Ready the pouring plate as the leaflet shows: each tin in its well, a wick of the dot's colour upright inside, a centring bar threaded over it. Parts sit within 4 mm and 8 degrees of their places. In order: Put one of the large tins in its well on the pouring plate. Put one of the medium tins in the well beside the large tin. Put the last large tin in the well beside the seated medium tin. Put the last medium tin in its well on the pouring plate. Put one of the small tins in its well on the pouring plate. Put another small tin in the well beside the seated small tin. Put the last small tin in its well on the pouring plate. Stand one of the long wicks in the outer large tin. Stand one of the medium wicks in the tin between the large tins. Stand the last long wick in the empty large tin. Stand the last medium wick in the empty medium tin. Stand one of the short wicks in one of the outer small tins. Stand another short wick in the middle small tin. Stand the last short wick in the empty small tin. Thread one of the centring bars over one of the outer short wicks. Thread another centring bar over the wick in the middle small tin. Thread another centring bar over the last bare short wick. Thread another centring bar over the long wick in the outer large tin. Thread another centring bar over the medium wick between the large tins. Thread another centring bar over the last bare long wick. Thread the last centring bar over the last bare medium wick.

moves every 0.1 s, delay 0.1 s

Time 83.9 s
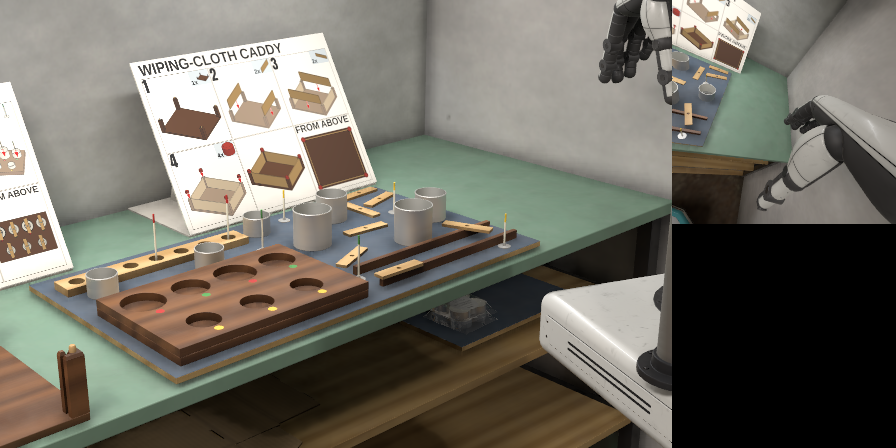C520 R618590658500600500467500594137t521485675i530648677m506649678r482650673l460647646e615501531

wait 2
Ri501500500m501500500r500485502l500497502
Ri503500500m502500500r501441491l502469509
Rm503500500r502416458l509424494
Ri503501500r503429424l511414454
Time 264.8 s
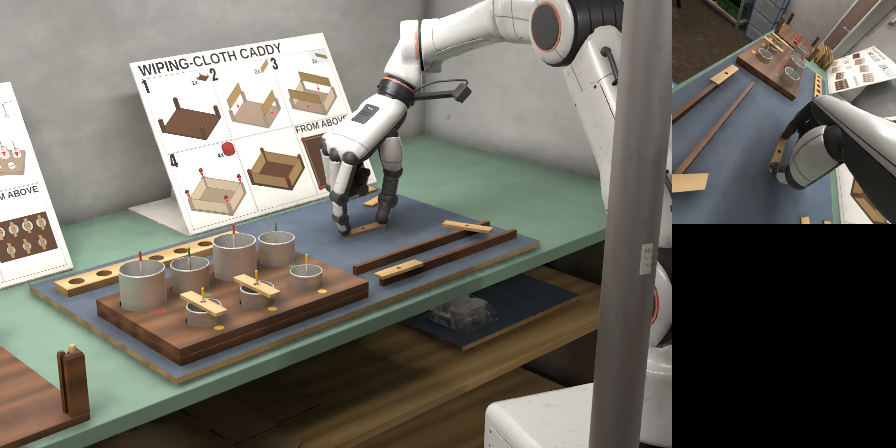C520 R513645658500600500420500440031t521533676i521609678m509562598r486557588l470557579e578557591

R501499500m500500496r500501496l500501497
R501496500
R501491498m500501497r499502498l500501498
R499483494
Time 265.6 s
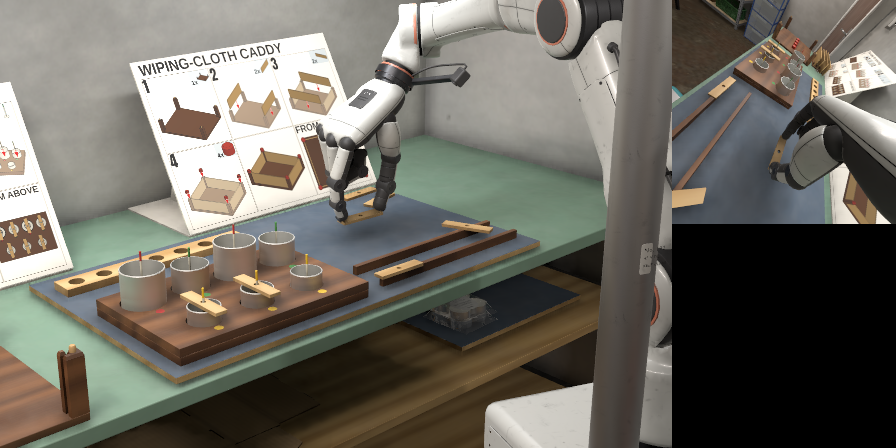C520 R511637653500600500419500441032t521533676i521609678m509563592r486559582l469559574e580553586

R496492482500516501500i501496499m500501500r500501499
R497494484500518501500
R496493482500518501500
R495492479500518501500
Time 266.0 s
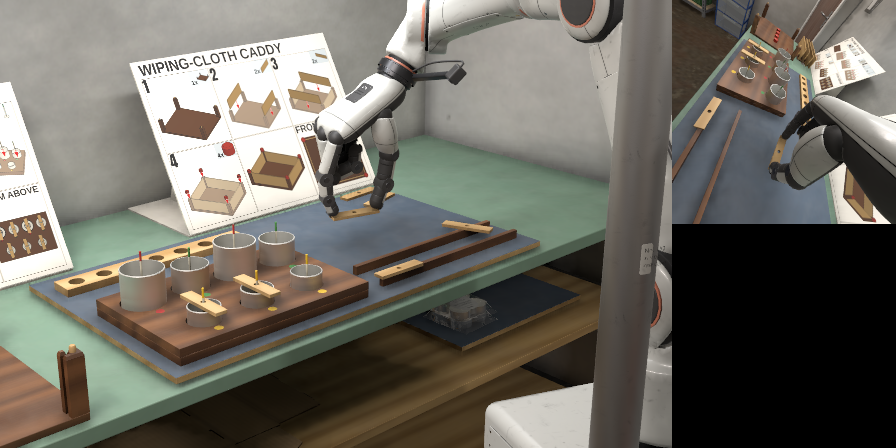C520 R509633645500600500408500460032t521533676i522609678m509563592r486560582l469559574e584546574

R494491474500519501500
R494490472501518500500
R493490470501518500500
R492490470501518501500
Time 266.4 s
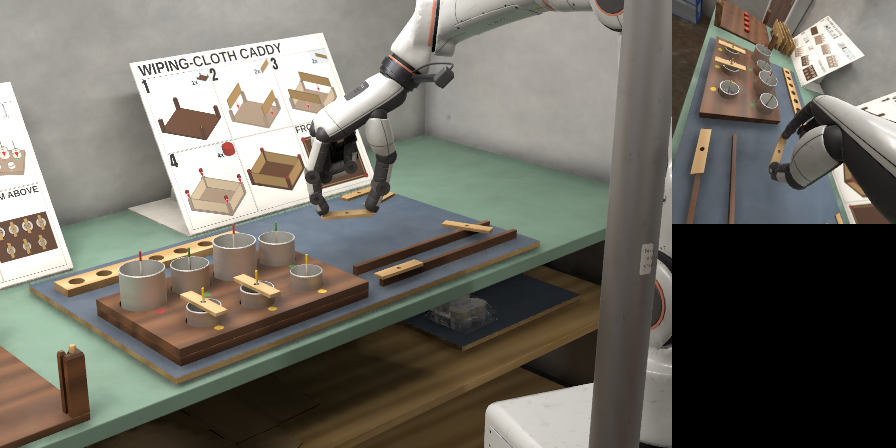C520 R506630634501600500401500487032t521533676i522609678m509563592r486560582l469559574e591540559

R492490470501518501500
R493490470500518500500
R493490470500518500500
R493490471500517501500
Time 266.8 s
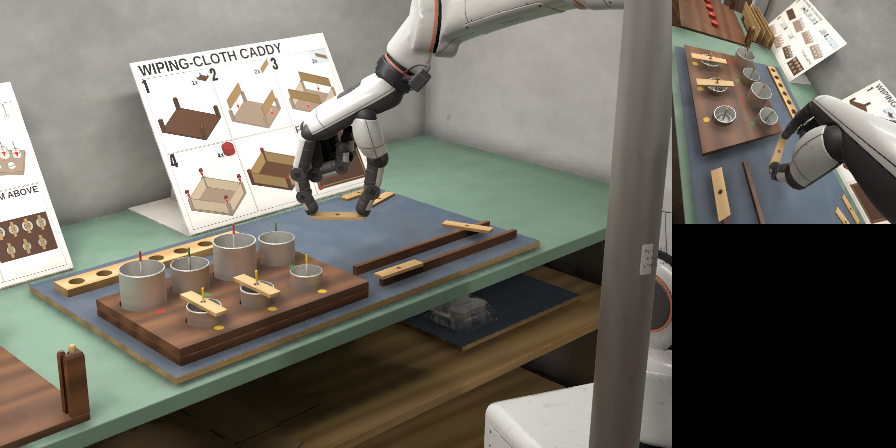C520 R502626621501600500401501516032t521533676i522609678m509563592r486560582l469559574e599538544

R492491471500517501500
R493492473500517500500
R494493475500518499500
R495493478500518500500
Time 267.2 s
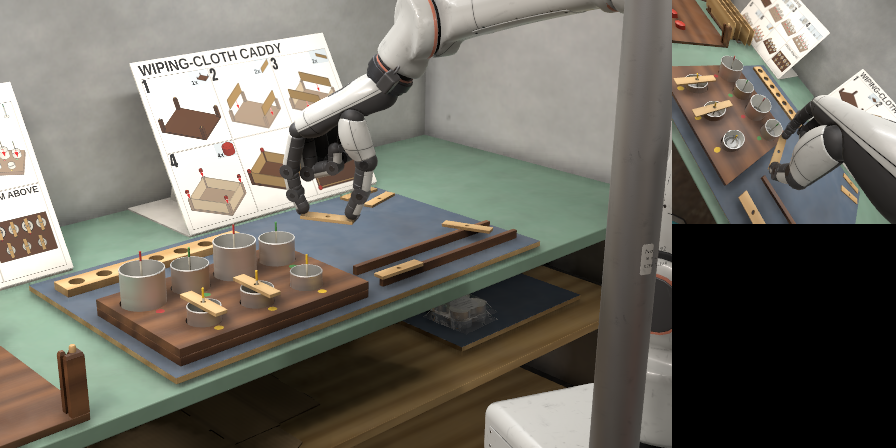C520 R498622609500600500409500541032t521533676i522609678m509563592r486560582l469559574e608538535

R495494480500518500500
R495495484500518500500
R496497485500518500500
R495498481500514500500
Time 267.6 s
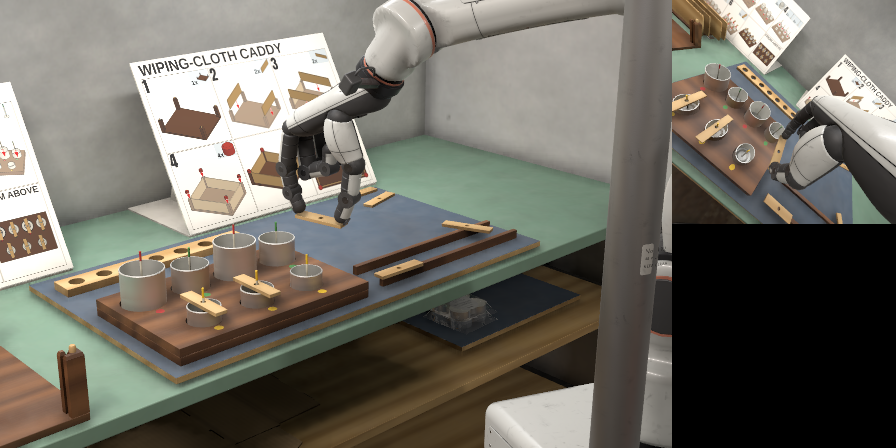C520 R496620601500600500423500564032t521533676i522609678m509563592r486560582l469559574e614539534

R493498476500509500500
R494502478
R496507483499501499500
R499508491
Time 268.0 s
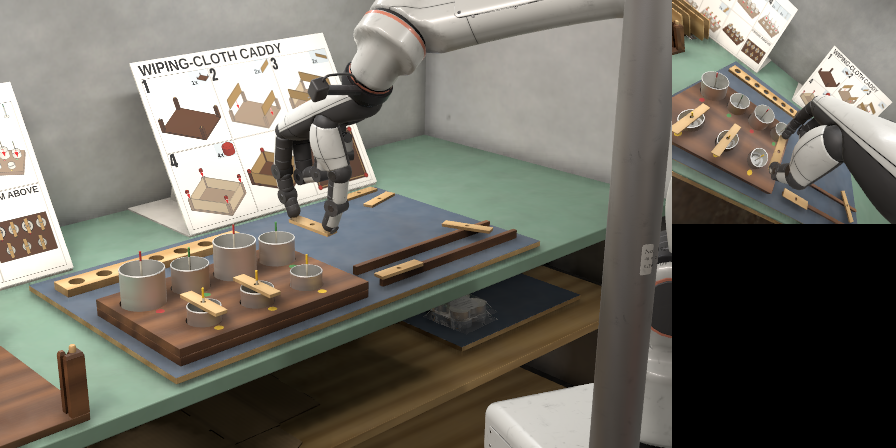C520 R493620591499600501434499575032t521533676i522609678m509563592r486560582l469559574e615539536

R500506497
R501503500
hold
hold
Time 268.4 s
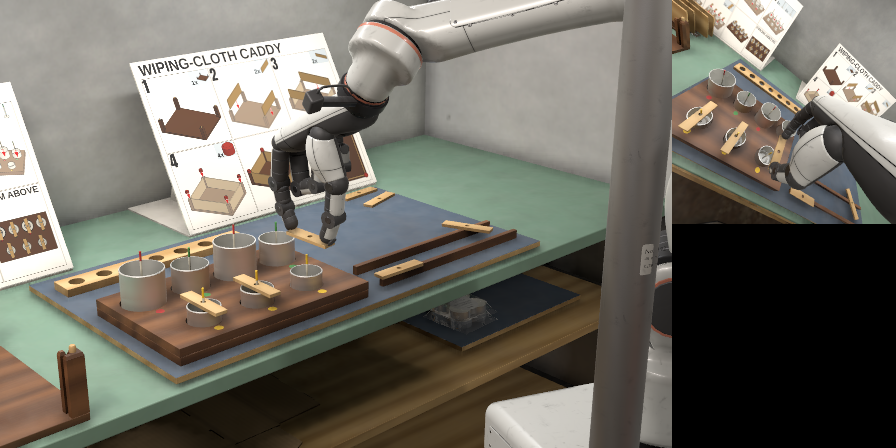C520 R492623589501600500434501575032t521533676i522609678m509563592r486560582l469559574e615539537

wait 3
R501499501
hold
R501500501
hold
hold
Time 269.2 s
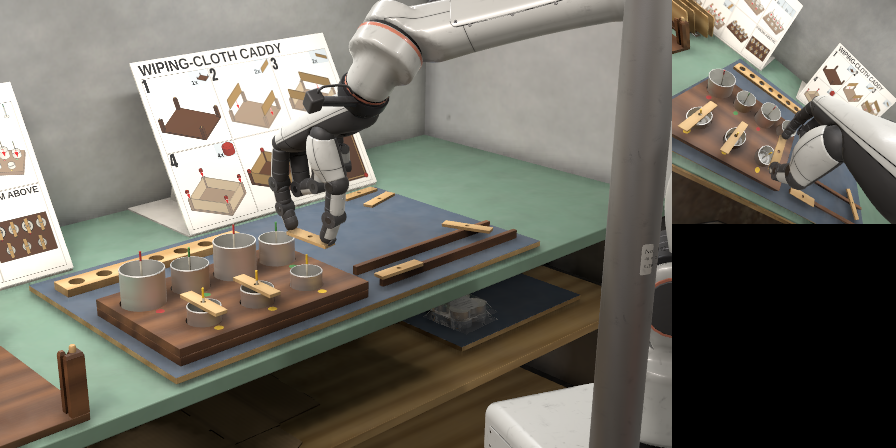C520 R492623589500600499434501575032t521533676i522609678m509563592r486560582l469559574e615539537

R499502499501501501500
R498506498501502501500
R498508498
R498509499500501500500
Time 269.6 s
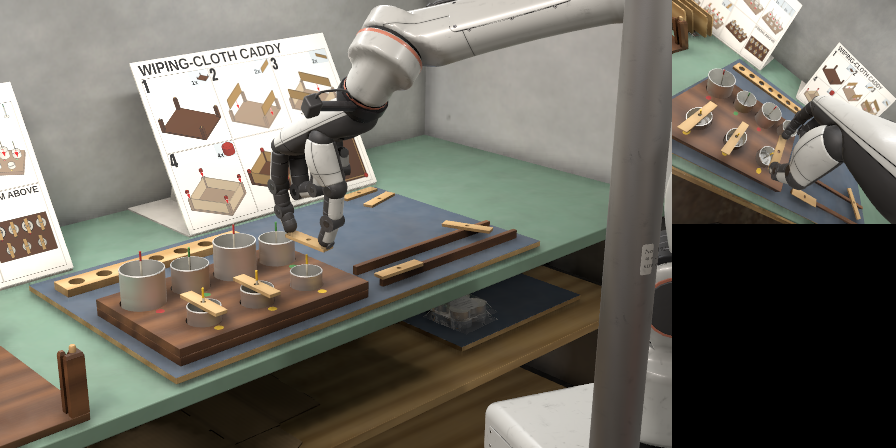C520 R492624589500600500435500576032t521533676i522609678m509563592r486560582l469559574e614539537

R499511499
R501513499
R501513500
R500512500
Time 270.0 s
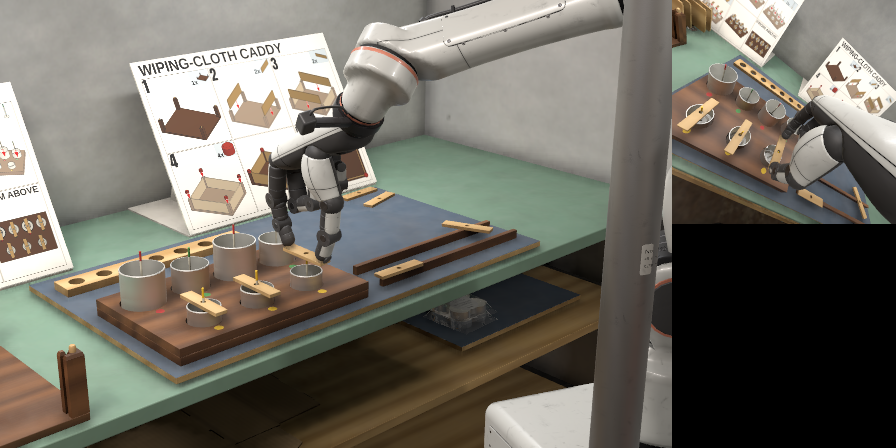C520 R491629588500600500436500577032t521533676i522609678m509563592r486560582l469559574e612539538

R501509500
R501505500
hold
hold
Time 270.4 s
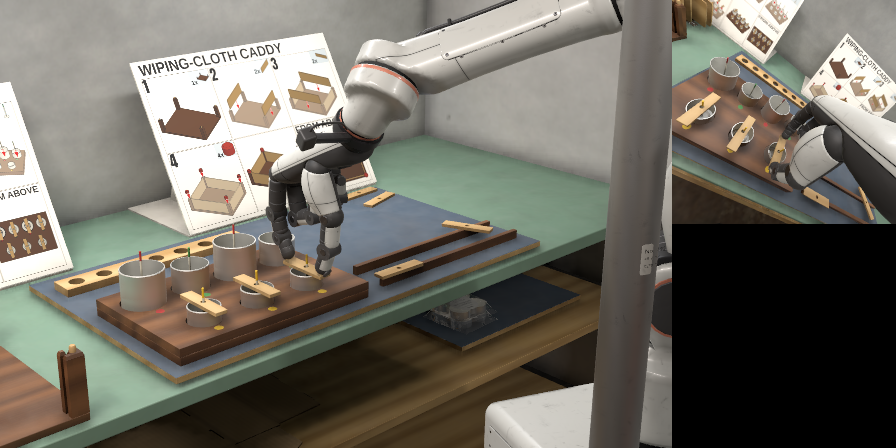C520 R491633588500600500436500577032t521533676i522609678m509563592r486560582l469559574e611538538

hold
hold
R501500500t500503500i500497500m500500501r500500501l501500501
Rt500495500i500501500m500499506r500498504l501498503
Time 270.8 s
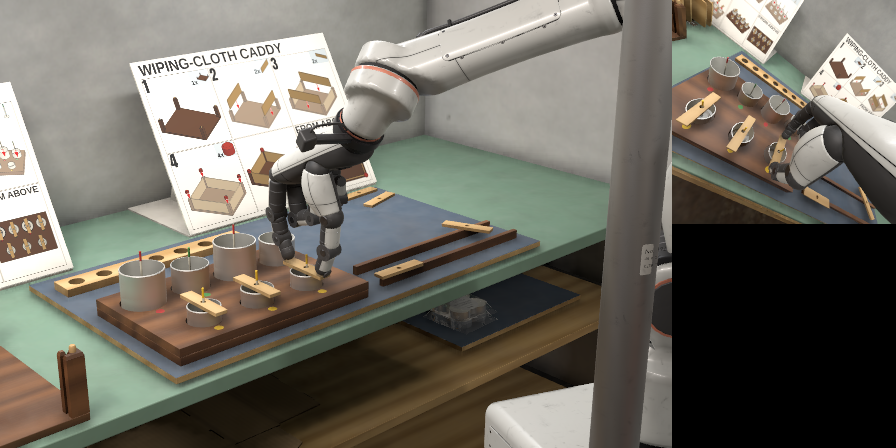C520 R491633588500600500436500577032t521533676i522609678m509563592r486560582l469559574e611538538

Rt500486500i500506500m500498511r500498509l501498504
Rt500483500i500508500m500498511r500499506l501498508
Rt500486500i499508500m500500508r500500504l500499507
Rt500494500i499503500r500500503
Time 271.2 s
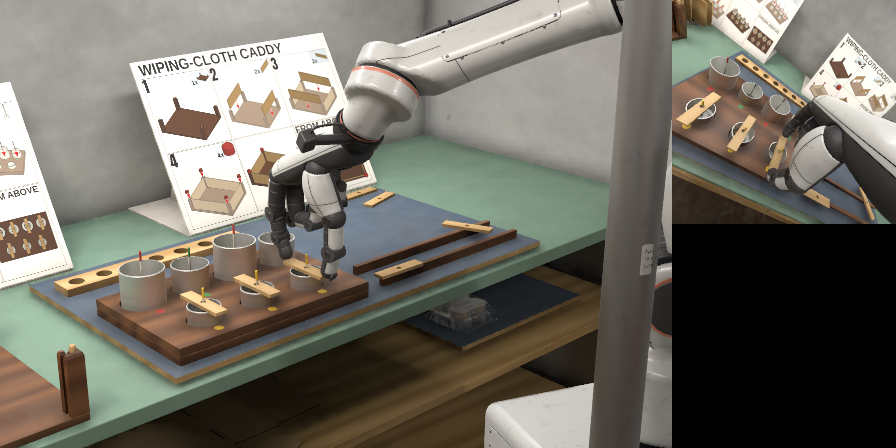C520 R491634588500600500436500577048t521519676i522615678m509561603r486558589l470556581e611538538

Ri500501500l500500502
Rr500500503l500500501
Rr500499502
Rt500503500i500497500
R501492501t500505500i500496500m500500499
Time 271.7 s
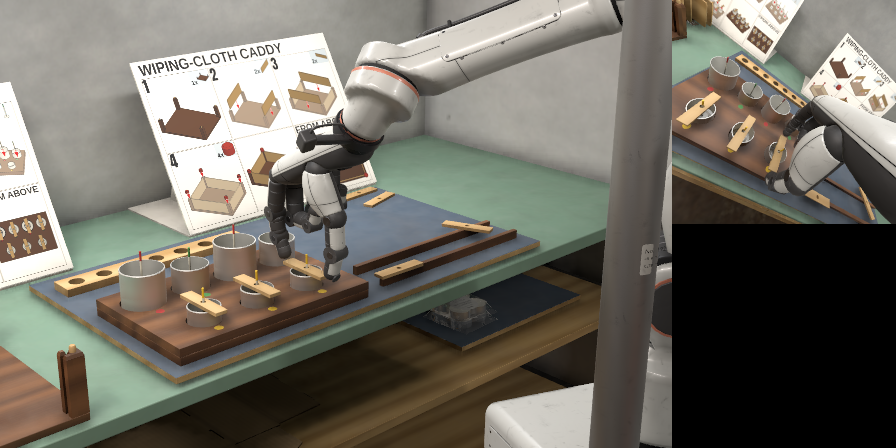C520 R491634588500600500436500577053t521515676i521617678m509562606r486557593l469556584e611538538

R502484504t500502500i500498500m500499500
R506481518t500503500i500497500m500500499
R510485533500502500500t500499500i500501500m500500501
R510491536500508500500
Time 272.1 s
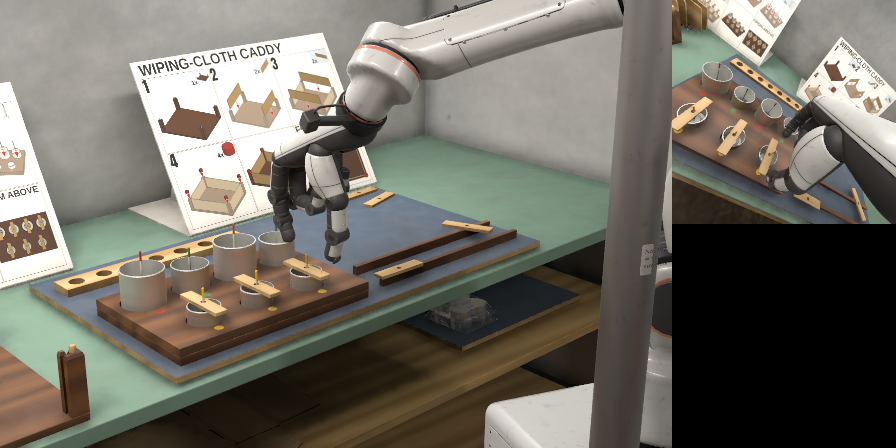C520 R492628593500600500436500577047t521519676i521614678m509562605r486557593l469556584e612539538

R508497530500515500500t500499500i500501500
R509501532500518500500
R511502540501519500500
R513504547501519499500
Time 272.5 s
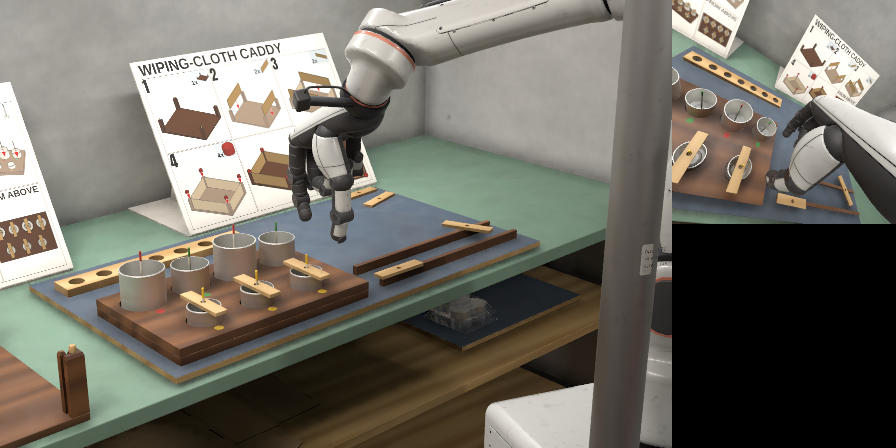C520 R496627608499600499454501589049t521518676i521615678m509562606r486557593l469556584e608538538

R514504551501518499500
R515504553501518500500
R515504553501518500500
R514504552502517499500
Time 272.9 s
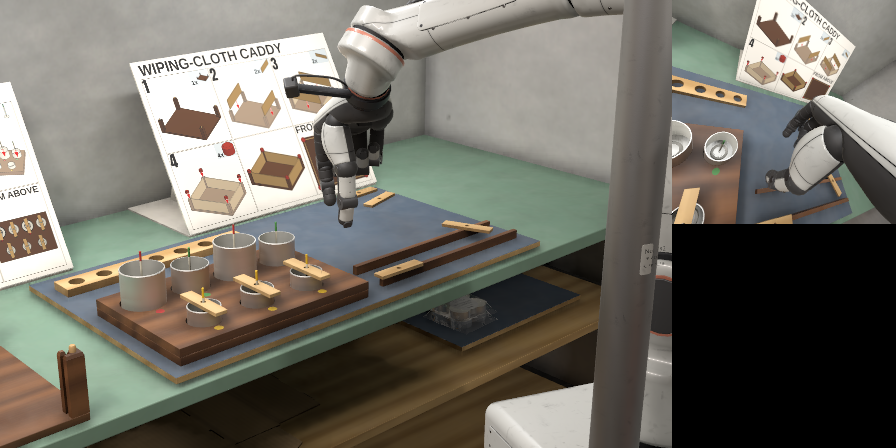C520 R502628630499600498480501598049t521518676i521615678m509562606r486557593l469556584e599538543

R515504552502518499500
R515504552502518499500
R514504552502518500500
R514504552502517500500
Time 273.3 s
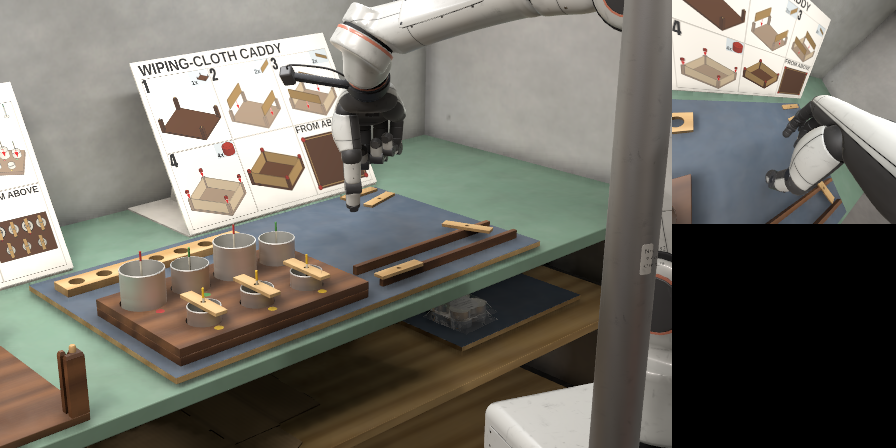C520 R508630653500600499506501600049t521518676i521615678m509562606r486557593l469556584e588540553

R515504552502518499500
R514504550501518499500
R513504547501518499500
R511504538502519500500
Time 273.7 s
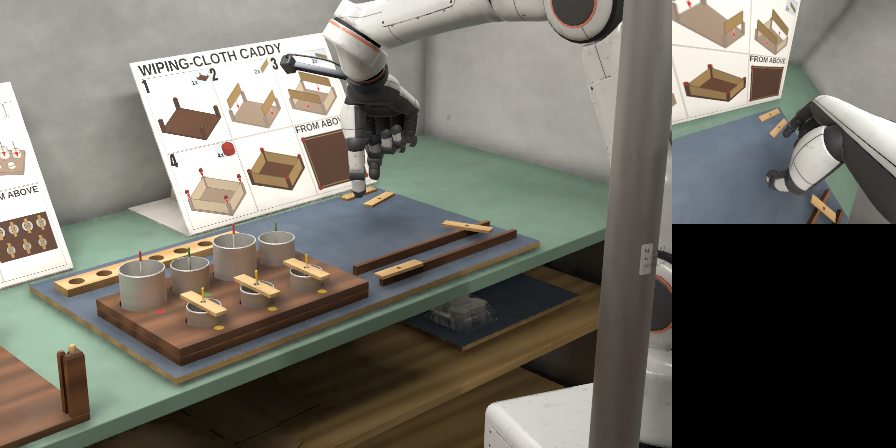C520 R514632675500600498532502595049t521518676i521615678m509562606r486557593l469556584e578545566

R508504530502518500500
R508507531502513499500
R509510533501507499500
R508513526
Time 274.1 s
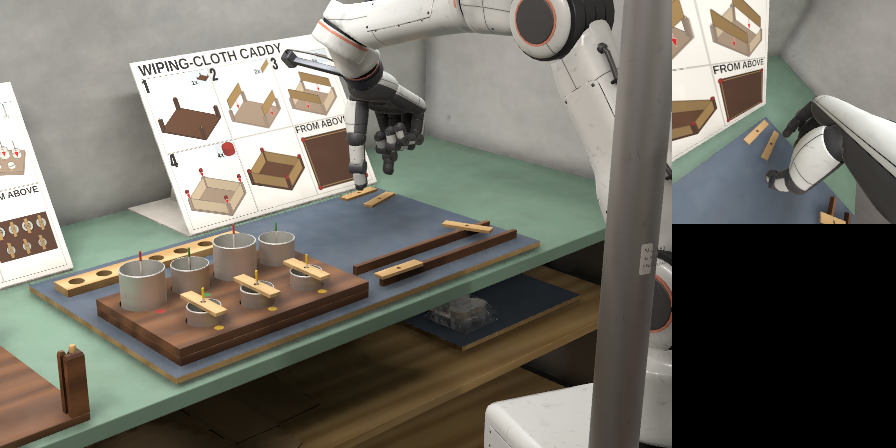C520 R518635690500600499553500585049t521518676i521615678m509562606r486557593l469556584e571552579

R505512516
R503508507
R501505501
hold
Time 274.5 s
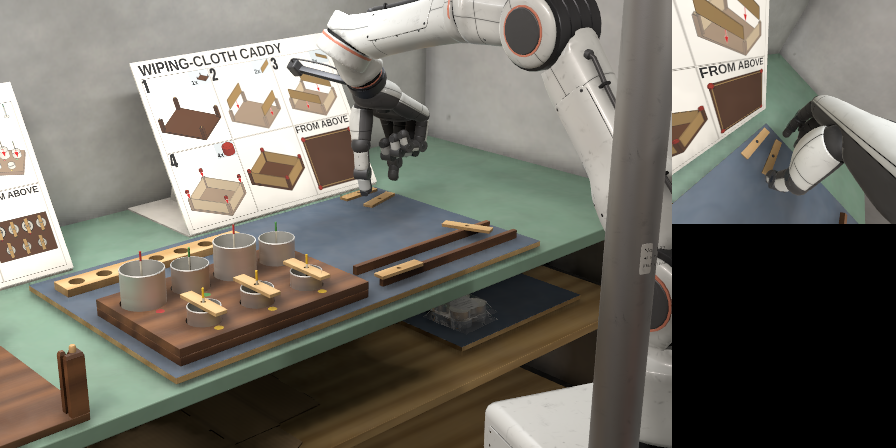C520 R520640696500600499553501585049t521518676i521615678m509562606r486557593l469556584e568557585

R501500499
hold
hold
R500503499
R500507499
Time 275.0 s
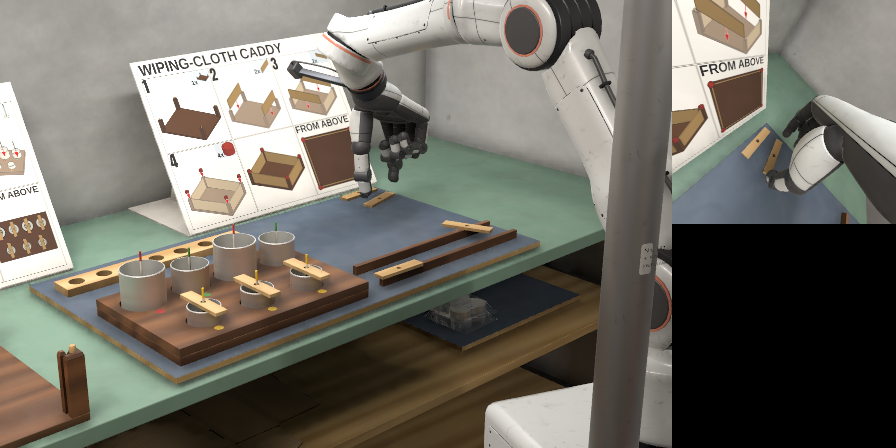C520 R520640696500600500553500585049t521518676i521615678m509562606r486557593l469556584e568557585

R500510499
R501509499
R501505499
hold
